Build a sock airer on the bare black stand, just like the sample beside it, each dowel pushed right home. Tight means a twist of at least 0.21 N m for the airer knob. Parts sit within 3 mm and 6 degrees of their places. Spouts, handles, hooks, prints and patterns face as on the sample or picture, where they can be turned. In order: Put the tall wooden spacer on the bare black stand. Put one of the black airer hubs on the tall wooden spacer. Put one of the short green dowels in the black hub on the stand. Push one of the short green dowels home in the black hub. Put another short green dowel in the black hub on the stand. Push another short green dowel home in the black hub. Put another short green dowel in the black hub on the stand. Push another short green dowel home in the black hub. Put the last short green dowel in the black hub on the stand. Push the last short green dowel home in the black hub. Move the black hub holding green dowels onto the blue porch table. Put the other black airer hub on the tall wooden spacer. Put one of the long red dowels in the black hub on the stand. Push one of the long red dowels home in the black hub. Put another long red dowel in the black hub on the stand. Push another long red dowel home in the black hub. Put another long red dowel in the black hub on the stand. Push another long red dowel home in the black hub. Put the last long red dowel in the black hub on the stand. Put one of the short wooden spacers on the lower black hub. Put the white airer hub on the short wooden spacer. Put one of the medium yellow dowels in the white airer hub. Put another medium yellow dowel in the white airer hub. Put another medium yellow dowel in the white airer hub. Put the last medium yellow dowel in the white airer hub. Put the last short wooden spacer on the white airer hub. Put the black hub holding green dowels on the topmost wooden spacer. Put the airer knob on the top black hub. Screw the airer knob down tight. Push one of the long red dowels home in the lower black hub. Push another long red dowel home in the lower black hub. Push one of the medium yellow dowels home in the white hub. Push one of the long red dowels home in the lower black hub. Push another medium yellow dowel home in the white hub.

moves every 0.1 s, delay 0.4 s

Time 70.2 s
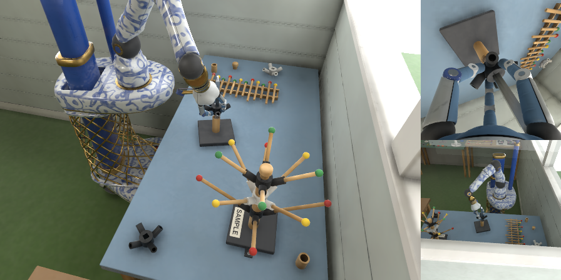C545 R505666456529589536556454568035t500479647i525510654m474511653e455569495

hold
Ri508505500m493505500
Ri508507498m493507498
Ri507508498m493509498
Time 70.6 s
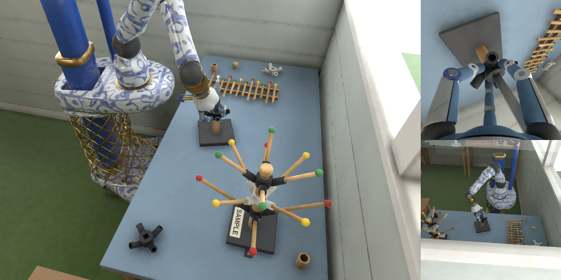C545 R505673456529589535556454568035t500479647i524510653m473510653e458570494

Ri508507498m493507498
R500500500i506504497m496504497
Ri503502497
Ri500500497m501500497
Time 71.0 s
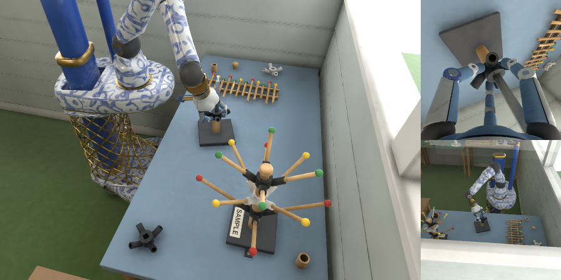C545 R505673456529589535556454569041t500479647i528514653m470514653e458570494

Ri499500498
Ri499500498m501500498
hold
hold
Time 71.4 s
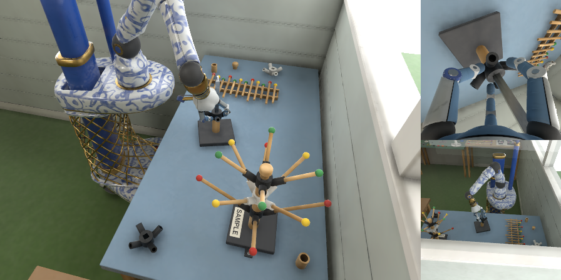C545 R505673456529589535556454569051t500479647i535520649m465520649e458570494

hold
R498495498t500503500i497498500m503498500
R496489496i492496500m508495500
R492480492i489494500m511494500
R488475490501502502500i489494500m511494500
R480480494501509505500i489494500m511494500
R473487501501515508500t500503499i497498499m503498499
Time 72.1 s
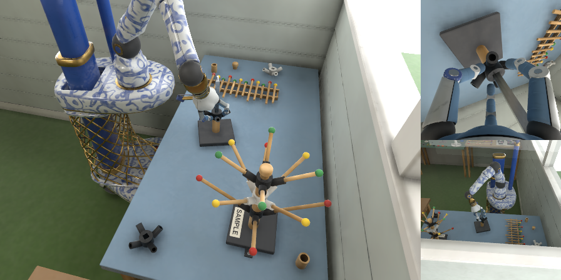C545 R504671456529589535556454569047t500480647i532519647m468519647e457570494

R471494516501519511500t500508496i492495495m509495495
R474499532500521513500t500499500i499499500m501499500
R484502548499521514500t500503499i493496498m507496498
R494503558498519513500t500507497i488493495m512493495
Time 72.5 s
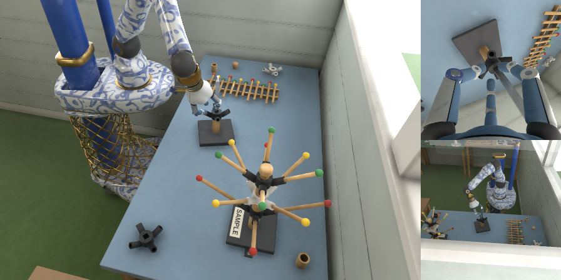C545 R497663453528590533564456563026t500482647i519512647m480512647e452567496

R505505563498518513500t500513493i483490490m518490490
R514506561498516512500t500493502i505503503m495503503
R521508560497516511500
R525509558496516511500t500491504m491505505
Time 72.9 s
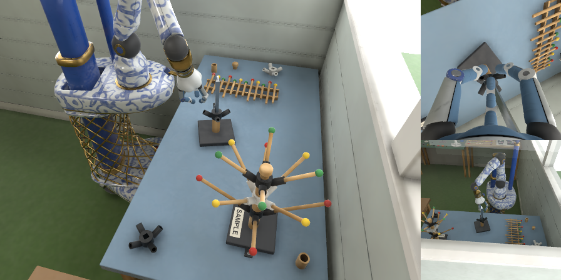C545 R488663468520595526587471539015t500486645i514508644m486508645e441559507

R527511556496515510500
R529514554497514509500
R529517554496514509500
R529520552496514509500e538516531
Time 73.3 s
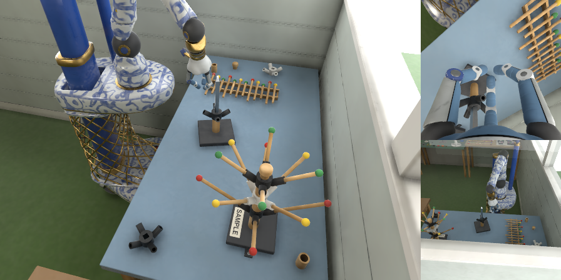C545 R494666495509598517598488518017t500483646i514508645m486508645e433556517

R527524549496514508500e538520534
R525527546496513506500e536523534
R520527538496510505500e531523528
R514526527497508503500e525521521
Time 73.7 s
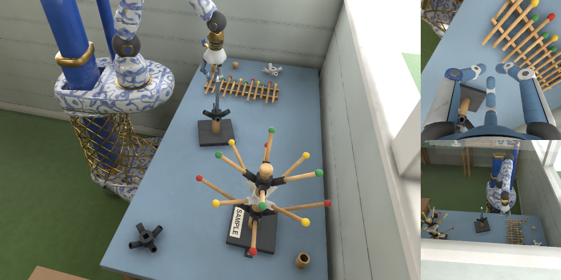C545 R506672518497599510600503498021t500481646i516509646m484509646e444559525

R508521516499505502500
R504514508500503501500
R502506502
R500502500
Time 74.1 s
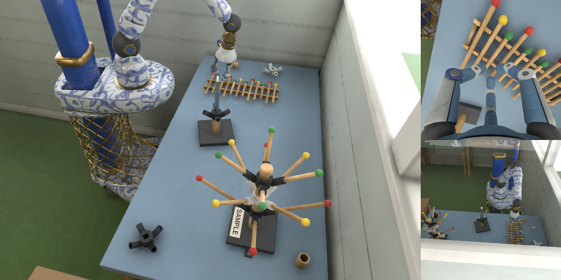C545 R514682535489599505598512482021t500481646i516509646m484509646e459568539

hold
hold
hold
R500505501500500499500
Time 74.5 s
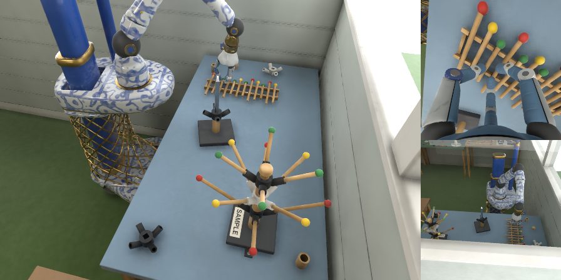C545 R517689539487599504596514477021t500481646i516509646m484509646e464573543

R499510502
R498513501
R498514501501501499500
R498513501
R498510500500500500500
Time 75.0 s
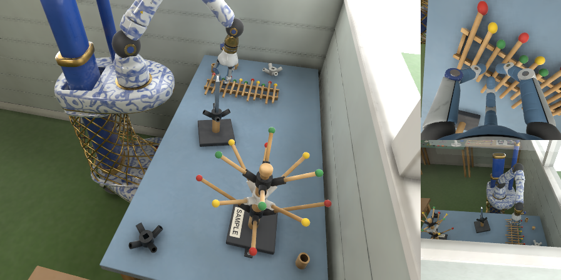C545 R517689539487599504596514477021t500481646i516509646m484509646e465573543

hold
hold
R500501500
Ri501501501m499502501
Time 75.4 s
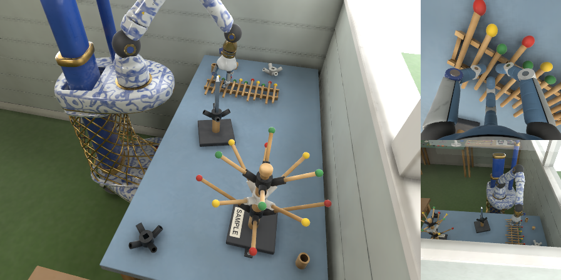C545 R516696540488599505596513476021t500481646i516509646m484509646e467575544

Rt500503500i499500501m502500501
Rt500505500i497499501m504499501
Rt500505500i497498501m504498500
Rt500499500i496498500m503499500
Ri495497500m500500499
Ri495497499
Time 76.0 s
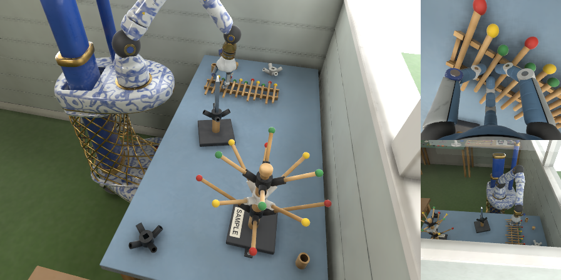C545 R516697540488599505596512476019t500482646i515508646m485508646e467575544

Ri495497500
Rt500505498i496497497m505497498
Rt500512495i490493493m513493494
Rt500518491i483489487m519489488
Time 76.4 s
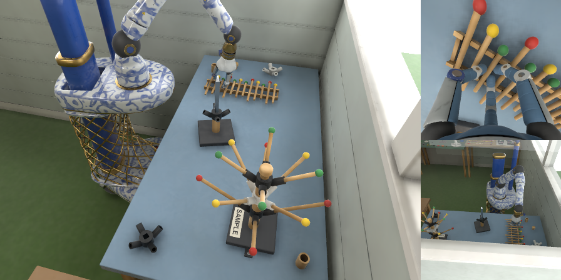C545 R516697540488599505596513476014t500483647i512507647m488507647e467576544

Rt500518491i484488488m516489489
Ri483488487m516489489
hold
hold
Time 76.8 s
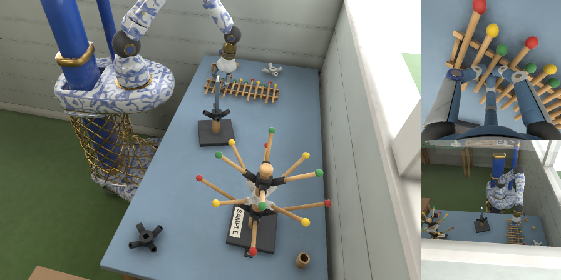C545 R516697540488599505596513476007t500484646i506505645m492506645e468576544

R500495500
R500488499
R501479498501501500500
R502472495501502499500
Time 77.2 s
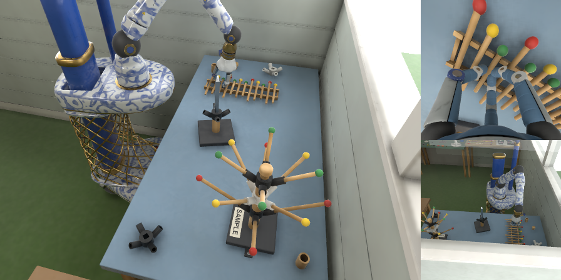C545 R516697540488599505596513476004t500485646i505505645m494505644e468576544

R505467485503506497500
R507465474505510495500
R511466463507514494500
R513467457508517494500
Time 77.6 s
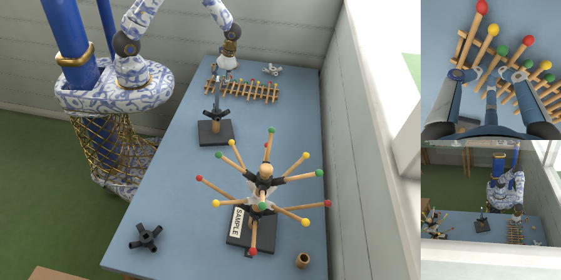C545 R516692540488599505596513476004t500485646i505505645m494505644e465573543

R515472452510519493500
R516477448512521493500
R516483445513521494500e508503475
R517487445514521494500
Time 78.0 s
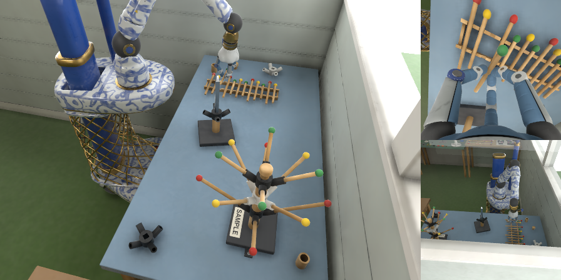C545 R519677530496599513593508463004t500485646i505505645m494505644e458566534

R517491444516521495500
R515493443517520495500
R514494443517520496500
R511494445518519497500
